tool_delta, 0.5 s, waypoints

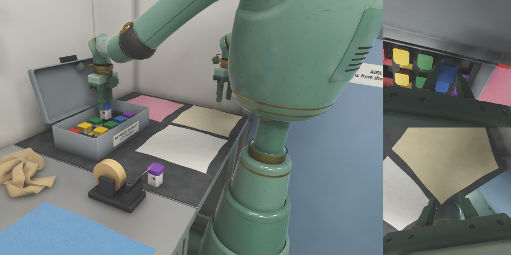R 158 325 1006, 0 100 0, 72 0 69, 49. L -290 363 918, 0 100 0, 37 0 93, 35. Base. Camera 455, 4 42 91, 100 -9 0

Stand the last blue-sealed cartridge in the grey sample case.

R500500500500500500500 L498501509500500500494 B500500500
